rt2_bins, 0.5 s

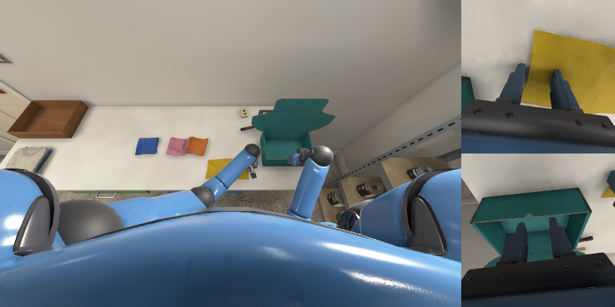R 407 -313 180, 35 1 -94, -8 100 -3, 35. L 428 -93 15, 0 3 -100, 1 100 3, 41. Base. Head 0 63. Camera 94 0 872, 46 0 -89, 0 -100 0

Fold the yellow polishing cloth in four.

0 128 128 128 128 128 128 159 128 129 125 130 128 128 163 128 128 128 128 128
